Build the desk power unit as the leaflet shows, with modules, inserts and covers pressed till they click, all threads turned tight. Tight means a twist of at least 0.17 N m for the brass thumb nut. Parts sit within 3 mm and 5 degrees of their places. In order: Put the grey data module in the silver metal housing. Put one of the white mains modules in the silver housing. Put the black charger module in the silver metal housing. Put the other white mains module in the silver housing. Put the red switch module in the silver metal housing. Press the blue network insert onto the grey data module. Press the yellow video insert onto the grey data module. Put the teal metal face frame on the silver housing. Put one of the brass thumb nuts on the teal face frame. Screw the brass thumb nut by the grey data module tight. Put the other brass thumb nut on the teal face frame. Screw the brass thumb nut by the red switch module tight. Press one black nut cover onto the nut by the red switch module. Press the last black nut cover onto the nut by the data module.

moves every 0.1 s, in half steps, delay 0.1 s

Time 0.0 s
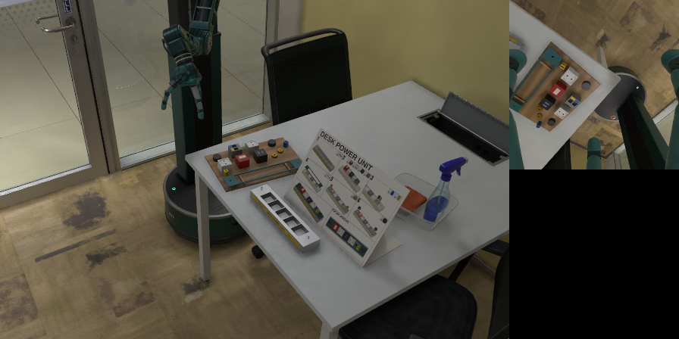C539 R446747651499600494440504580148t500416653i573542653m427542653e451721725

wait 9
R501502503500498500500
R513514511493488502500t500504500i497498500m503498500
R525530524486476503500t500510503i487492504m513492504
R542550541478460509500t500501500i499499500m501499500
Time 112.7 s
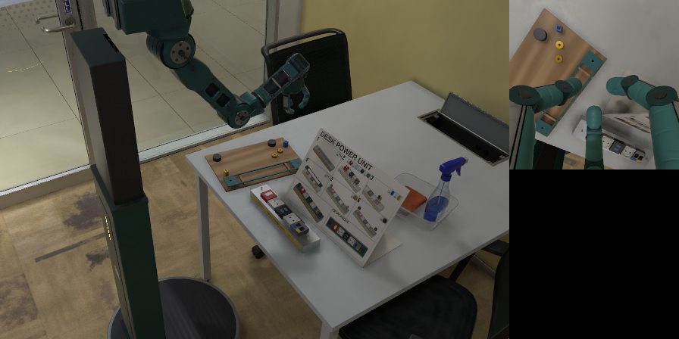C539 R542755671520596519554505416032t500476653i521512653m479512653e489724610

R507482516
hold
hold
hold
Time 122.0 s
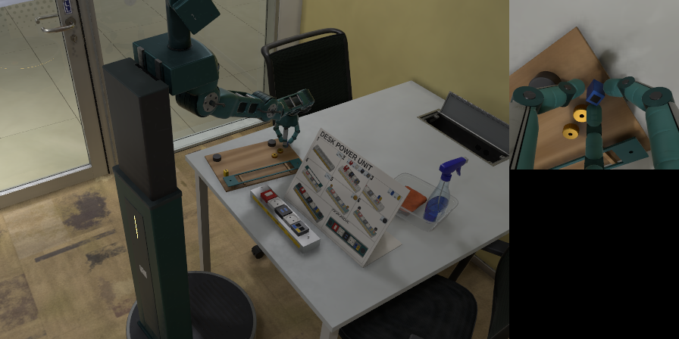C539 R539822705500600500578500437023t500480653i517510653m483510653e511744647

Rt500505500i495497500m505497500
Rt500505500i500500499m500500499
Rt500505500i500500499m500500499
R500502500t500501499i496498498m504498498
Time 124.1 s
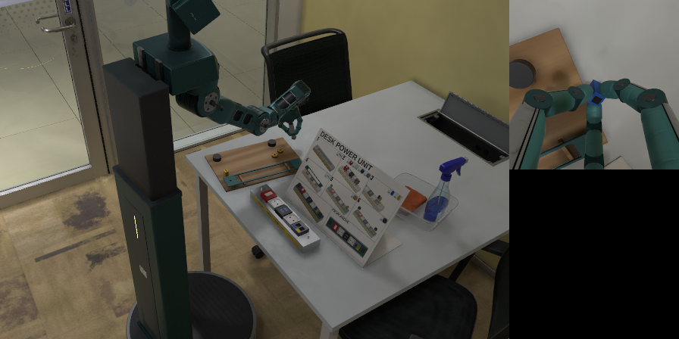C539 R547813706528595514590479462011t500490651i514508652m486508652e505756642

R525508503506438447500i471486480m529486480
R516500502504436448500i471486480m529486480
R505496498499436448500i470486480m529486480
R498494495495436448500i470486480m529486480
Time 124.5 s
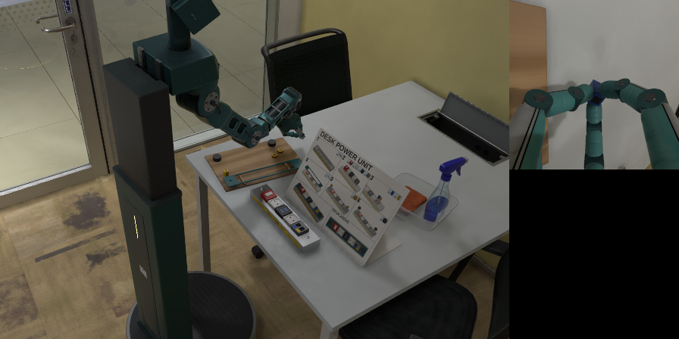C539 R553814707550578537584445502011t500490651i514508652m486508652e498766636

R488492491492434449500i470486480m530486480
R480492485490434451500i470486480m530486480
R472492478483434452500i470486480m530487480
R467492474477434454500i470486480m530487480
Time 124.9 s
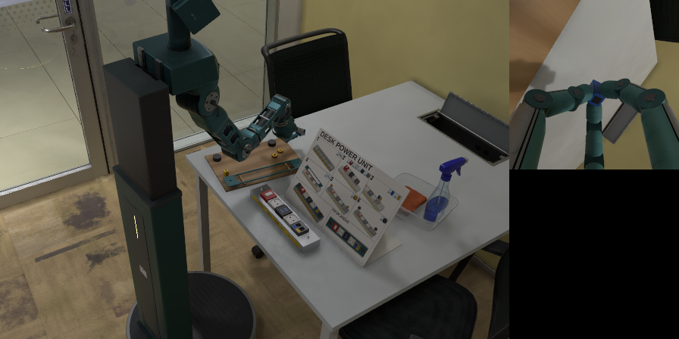C539 R550812705553562558548422539011t500490651i514508652m486508652e489774628

R462494465475436455500i470487480m530487480
R459498458470436458500i470487480m530487480
R456500448465438458500i470487480m530487480
R456500439462440461500i470487480m530487480
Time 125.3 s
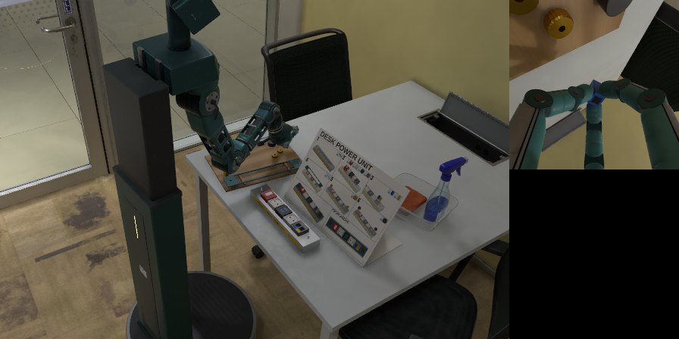C539 R542810697541559569497425566011t500490651i514508652m486508652e481781619

R454500426457440461500i470487480m530487480
R456500416452442464500i470487480m530487480
R460498406447446466500i470487480m530487480
R463496399446450468500i469487480m530487480
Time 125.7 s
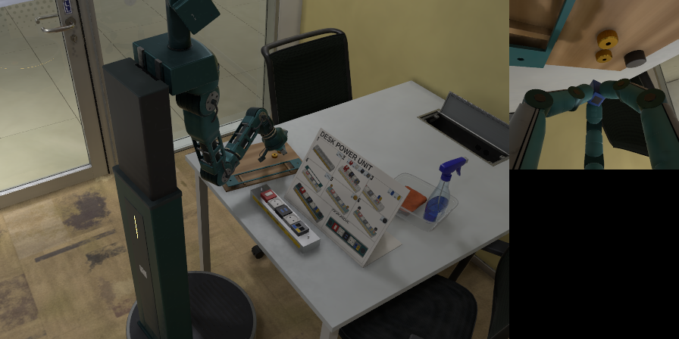C539 R532810680530571563449456574011t500490651i514508652m486508652e472786608

R468492392445456471500t500515492i469487480m531487480
R471488389443462475500i469487480m531487480
R475482386444466479500i469487480m531487480
R478478388445470482500t500515491i470487479m531487479
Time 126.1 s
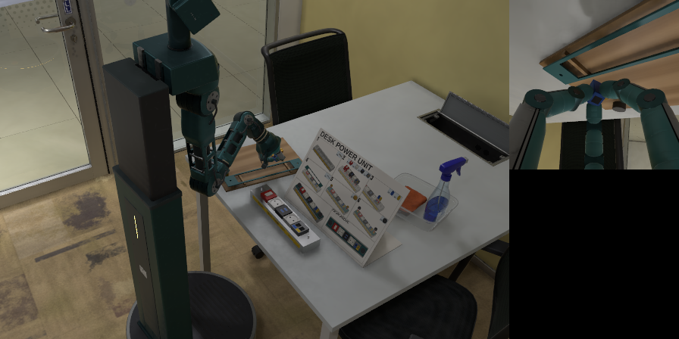C539 R525808656530587540422498562011t500490651i514508653m486508653e464788596

R480474389446474485500i469487479m531488479
R484470390447480487500i469487479m531488479
R495468395455488493500i469488479m531488479
R510470400466498499500i469488480m531488479
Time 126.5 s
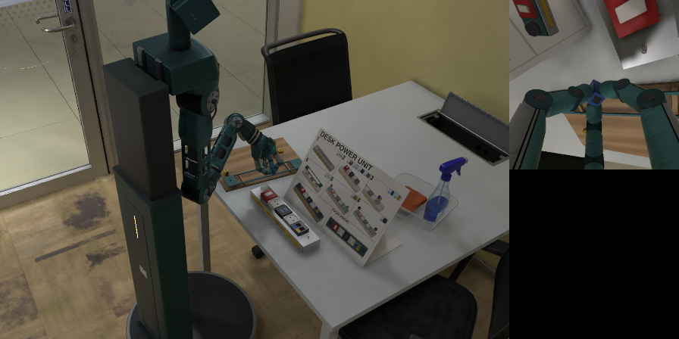C539 R522802632535593511414527543011t500490651i514508653m486508653e457788586

R534476404484516507500t500515492i469488479m531488479
R556484408501530513500i469488479m531488479
R565488408510538517500i469488479m531488479
R565488403510540519500i469488479m531488479
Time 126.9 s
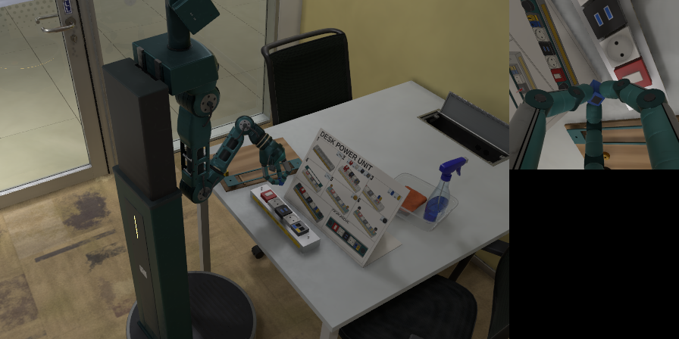C539 R530798611529596499418525552011t500490651i514508653m486508653e456788588

R558490398510540519500i469488479m531488479
R550490393510542517500t500514492i469488479m532488479
R539494393508540518500i469488479m532488479
R529502400506536517500i469488479m531488479
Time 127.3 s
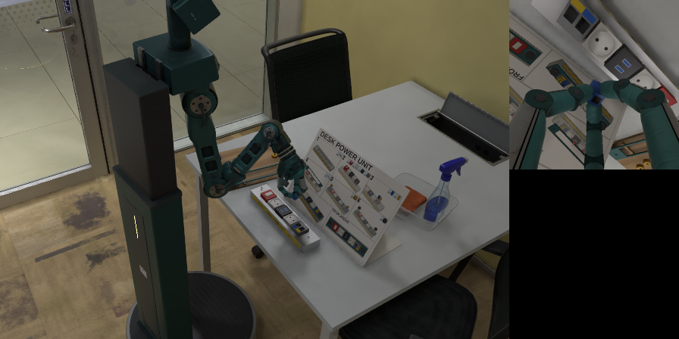C539 R541796589516599500434510575011t500490651i514508653m486508653e472787594

R520524424503526519500i469488479m531488479
R510546452503516519500i469488479m531488479
R506552479503508514500i469488479m532488479
R502544494503504510500i469488479m532488479
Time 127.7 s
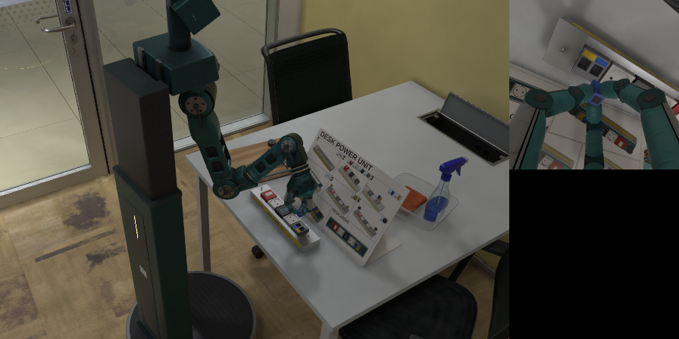C539 R544802575502600502447499585011t500490651i514508653m486508653e482785591

R500526500500500506500i469488479m532488479
R500510500499500502500i469488479m531488479
Ri469488479m532488479
Ri469488479m532488479
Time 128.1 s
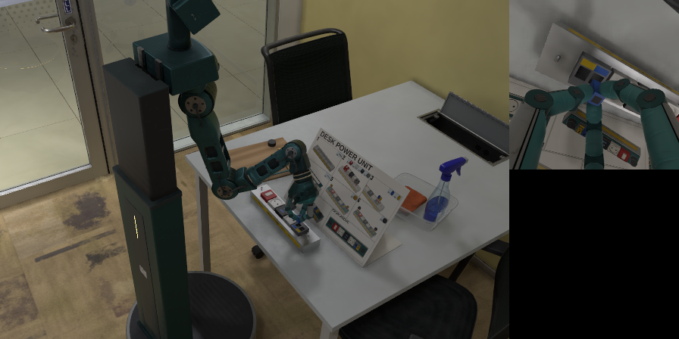C539 R544807575498600503448496585011t500490651i514508653m486508653e481786591

Ri469488479m532488479
R499502502i469488479m532489479
R499508502500498500500t500513493i469488479m532489479
R499512502i469489479m532489479
R497514501499496502500i469489479m532489479
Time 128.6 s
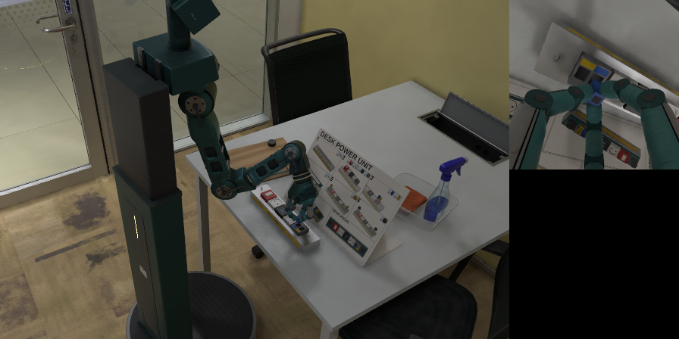C539 R544808575498600503447497585011t500490651i514508653m486508653e481786591

R497514501i469489479m532489479
R500510500i469489479m532489479
Ri469489479m532489479
Ri469489479m532489479
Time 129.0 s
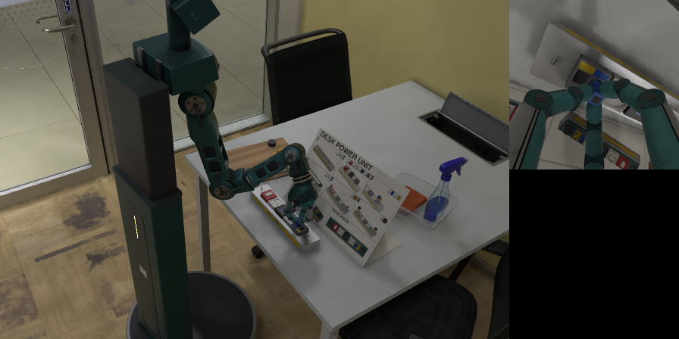C539 R544811575497600502446496584011t500490651i514508652m486508653e479786591

Ri469489479m532489479
Ri469489479m532489479
Ri469489479m532489479
R500502500i468489479m532489479
R500504500501502498500i468489479m532489479
R498506499t500512493i468489479m532489479
R498506499i468489479m532489479
R500506500i468489479m532490479
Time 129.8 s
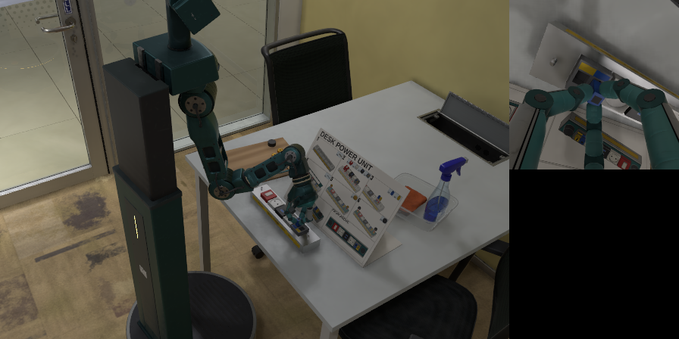C539 R544811575498600503446497584011t500490651i514508652m486508653e478786591

R500508500i468489479m532490479
R500510500t500512494i468489479m532490479
R500508500i468489479m532490479
R500504500i468489479m532490479
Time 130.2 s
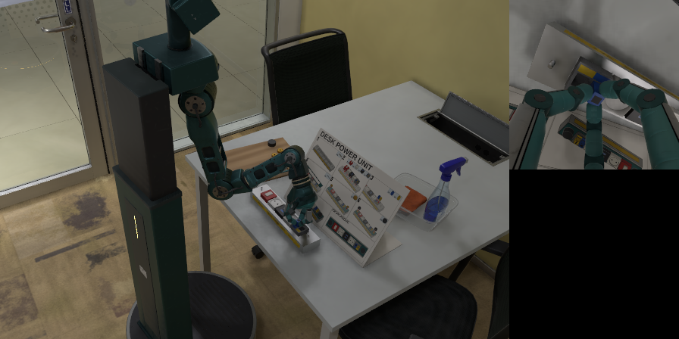C539 R544813575498600503446497584011t500490651i514508652m486508652e477786591

Ri468489479m532490479
Ri468489479m532490479
Ri468489479m532490479
Rt500515491i463486471m537486472
R500504500t500519489i460483467m540484468
R500510500t500519488i459483465m541484466
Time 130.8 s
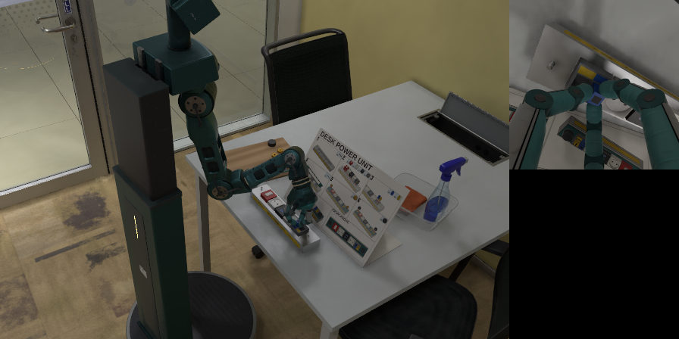C539 R544813575498600503446497584011t500490651i513508652m487508652e477787591

R500512500i460483466m541484466
R500512500i461484469m540484468
R500514500i461485469m539485469
R500520500i461485469m539485469
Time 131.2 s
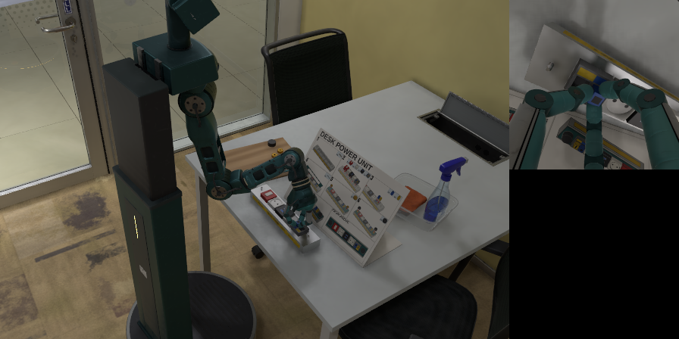C539 R544815575499600503446497584010t500490651i513508652m487508652e476787591

R502524501t500518489i461485469m539485469
R500528500t500524483i465480471m535480471
R504502500500500500500
R503502499501500503500
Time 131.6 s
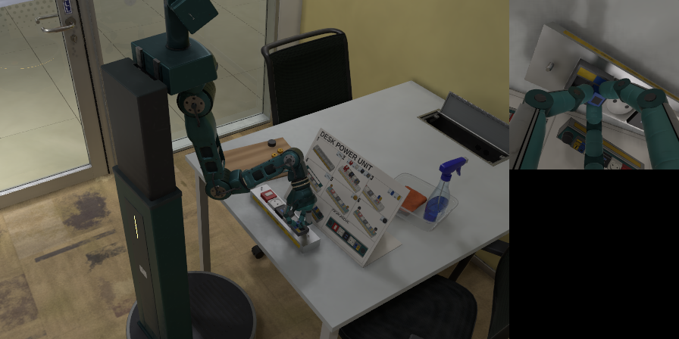C539 R544815575499600503446497584010t500491650i513508651m487508652e476787591

hold
hold
hold
hold
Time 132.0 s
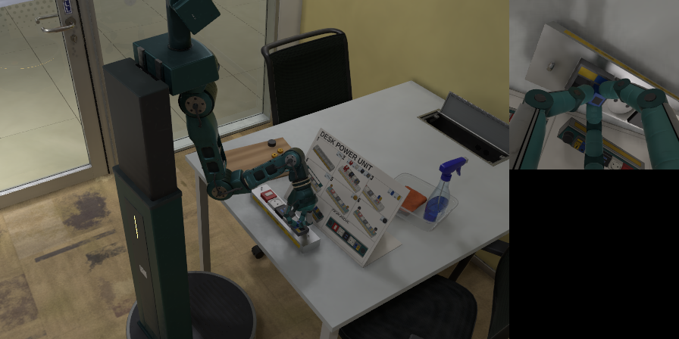C539 R544815575498600503446496584010t500491650i513508652m487508652e477787591

Rt500520487i469482477m531482477
R497502501499500502500t500509495i486492492m514492492
Rt500499500i500500501m500500501
Rt500499500i501500500m499500500
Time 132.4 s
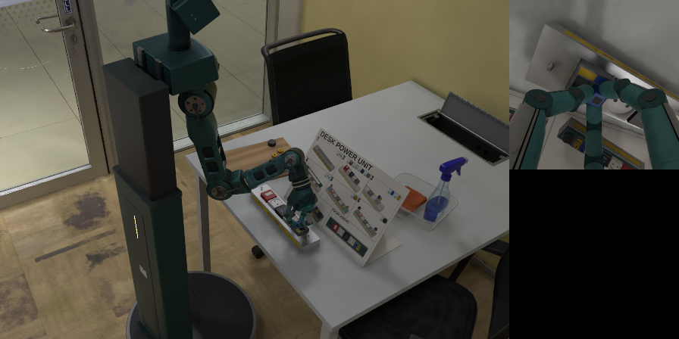C539 R544815575498600503446496584011t500490650i514508652m486508652e477787591

R500504500t500499500i501501500m499501500
Rt500499499i501501499m499501499
Rt500497500i503502500m497502500
Rt500497499i503502500
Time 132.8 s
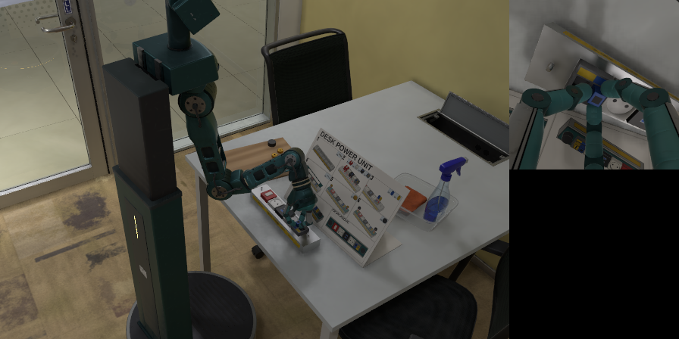C539 R544815575498600503446496584015t500488651i515509652m485509652e477787591

Rt500498500i503502500m496502500
Rm496502501
Ri503502501
R499494502
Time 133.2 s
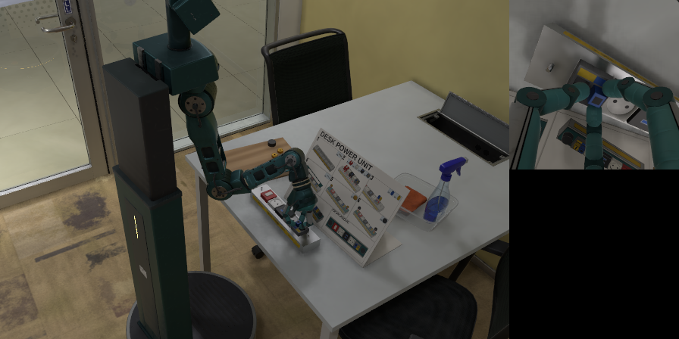C539 R544815575498600503446496584019t500485650i517510651m483510651e477787591

R499482502
R502462501t500498501i500500501m499500501
R503446499t500496501i499499500m501499500
R500446500t500496502
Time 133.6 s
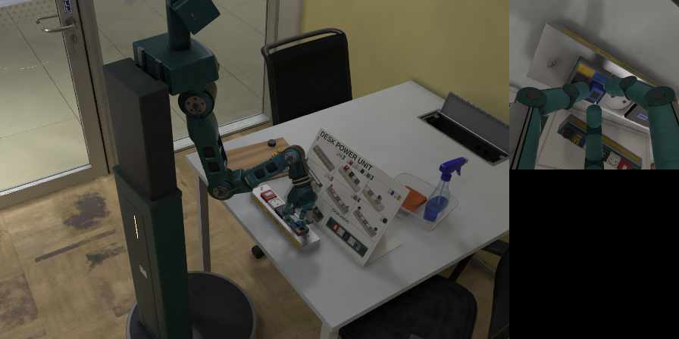C539 R544811575498600503446496584023t500485651i520511652m481511653e479786591

R498454499t500496501
R500472500
hold
hold
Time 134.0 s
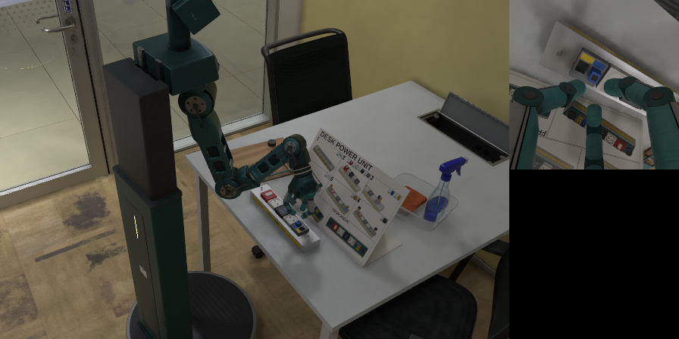C539 R544802575498600503446496584025t500480652i518511652m482511652e484785591

R500500500
Rt500501500i499499500m501499500
R499504502498500499500t500504500i496498500m504498500
R499508502497502497500t500506500i495497500m506497500
R499512504497502497500t500504500
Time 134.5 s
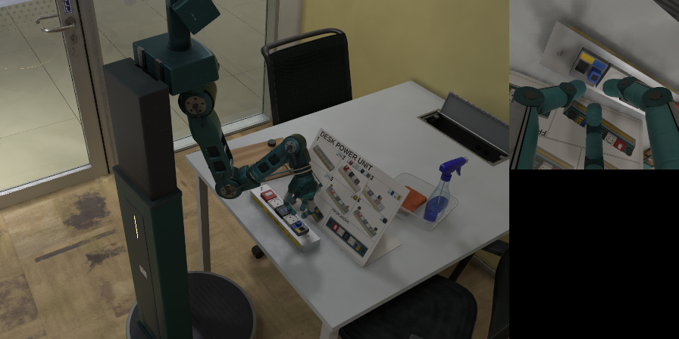C539 R544802575498600502446497584021t500482652i517510652m484509653e484785591

R497512503497502497500t500504500i496498500m505497500
R497508501496502499500t500504500i496498500m504498500
Rt500502500i498499500m501499500
Rt500505498i492495496m508495496
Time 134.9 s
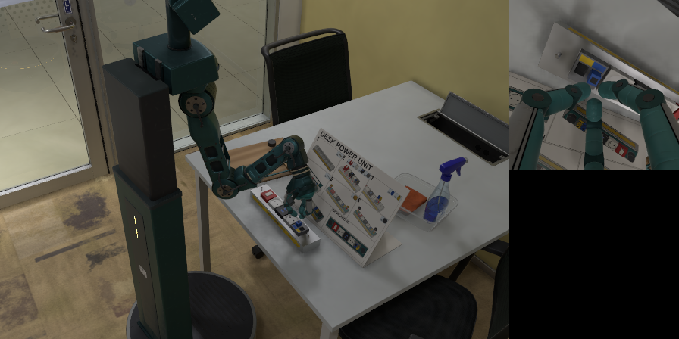C539 R543804575500600500448500585009t500487652i512507653m489506653e481786591

Rt500500501i499499500m501499500
Rt500503501i497498501m503498501
Rt500503501m502499501
Rt500505500i497498500m504498500
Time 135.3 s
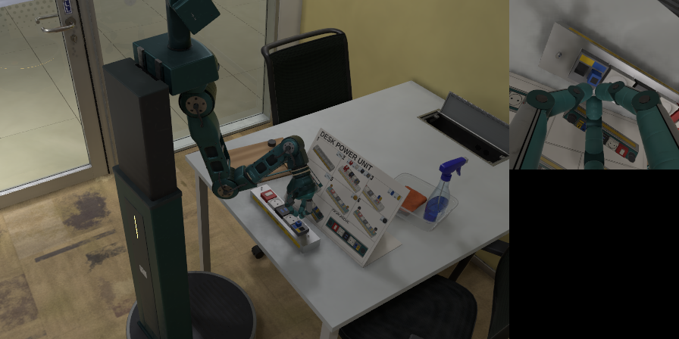C539 R543804575500600500448500585003t500490653i509505653m492505653e481786591

Ri497498499
Rt500506496i492495495m508495495
Rt500505498i494496497m506496497
Rt500504498
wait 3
R500502500
R500512500
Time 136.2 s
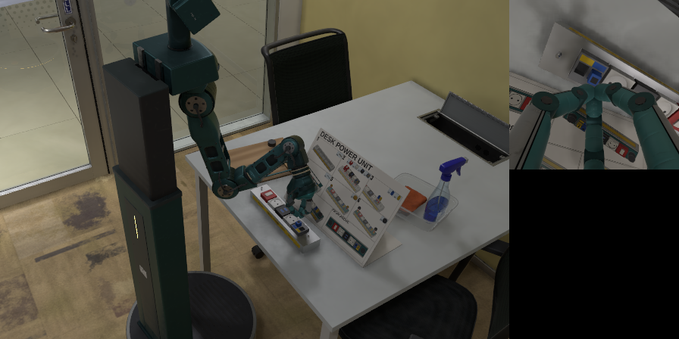C539 R543804575500600500448500585000t500492653i507504653m493504653e481786591

R500524500
R500520500
hold
hold
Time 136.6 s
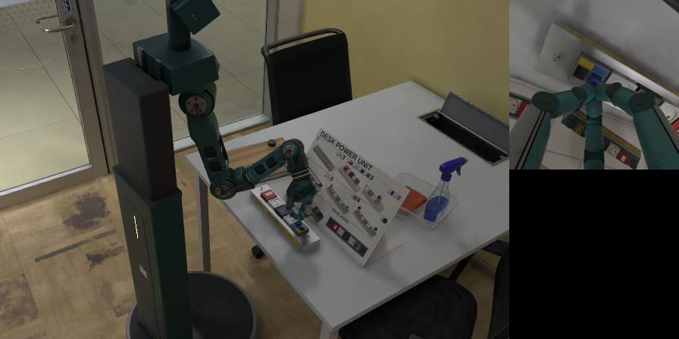C539 R543807575500600500448500585000t500492653i507504653m493504653e479786592

Rm505497497
R500504500
R500508500
R500510500
R500510500
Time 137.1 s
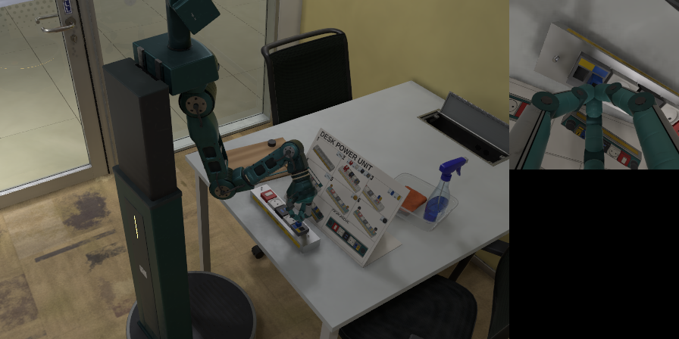C539 R543808575500600500448500585000t500492653i507504653m493504653e479786592

R500510500
R500510500t500503498
R499510502
R499510502
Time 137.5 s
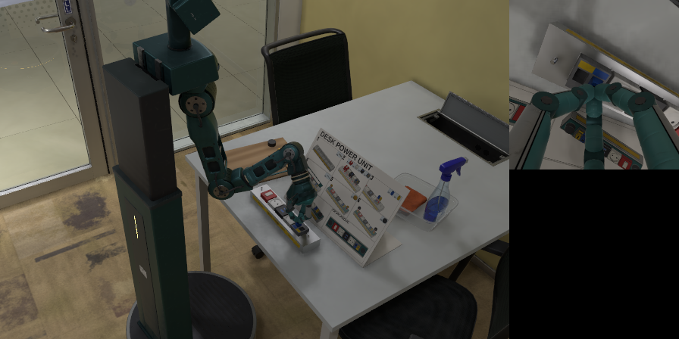C539 R544810575500600500448500585000t500492653i507504653m493504653e478786592

R500510500
R498514499
R498518499
R500520500
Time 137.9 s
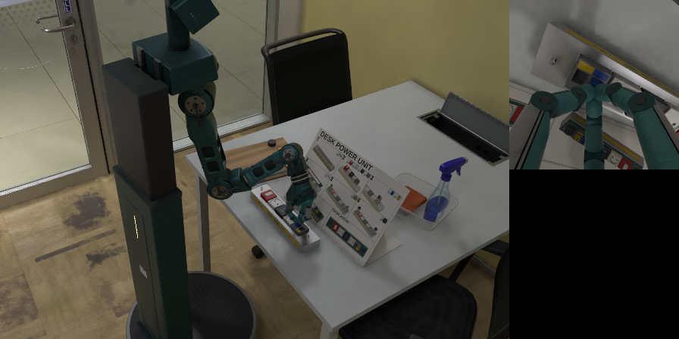C539 R543811575501600500448501585000t500492653i507504652m494504653e477786592

R500520500
Ri495497498
hold
Rm504498498
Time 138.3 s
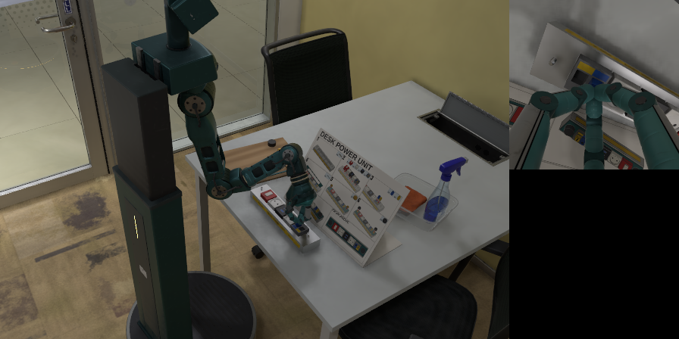C539 R543811575501600500448501585000t500492652i507504652m494504652e477787592

Ri496497498
R500506500
R497488501499498502500
R489462506493488501500t500499499i499500499m501500499
R476440516486476498500t500491500i507504500m493504500
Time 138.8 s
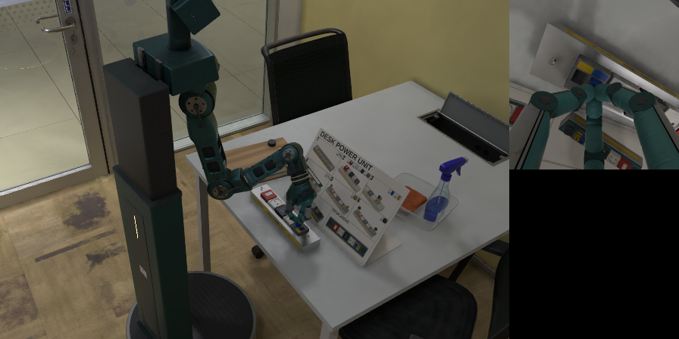C539 R543810576500600499447501584000t500492652i507504652m493504652e477787592

R457438532477460499500t500484500i513508500m486508500
R443448546469444503500t500485500i514508500m486508500
R449466563473442502500t500491500
R465484583483448500500
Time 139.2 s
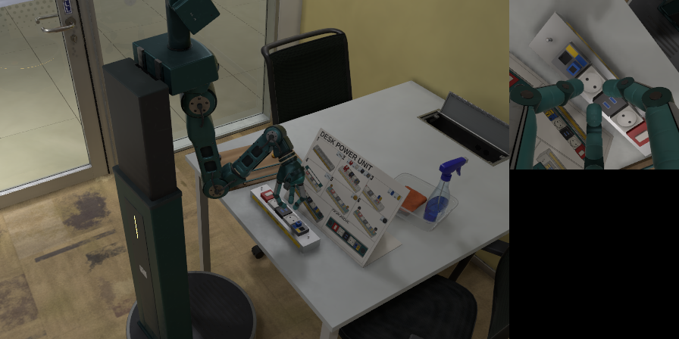C539 R534798583503598481422514562028t500476652i519511652m481511652e472787594

R475500600496452500500
R479508612504456500500t500501500i500500501m500500501
R473512614510458497500
R465514613513460499500
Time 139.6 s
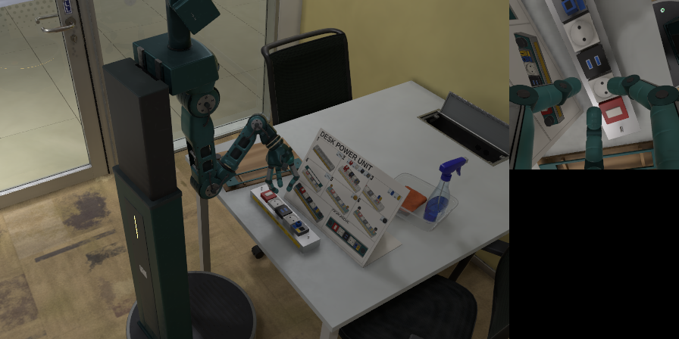C539 R528797604512597480407517531033t500475652i522513652m478513653e464788594

R453514611514460502500
R444514607514458503500
R434514601512456507500
R426514593511456511500
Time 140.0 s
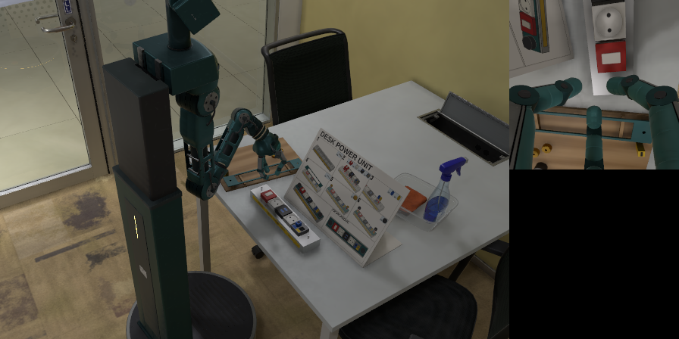C539 R518800627515599492401516504032t500476652i521512653m479512653e461788592

R417514588507456514500
R410514580505456515500
R403514569502456516500
R398516560500458515500
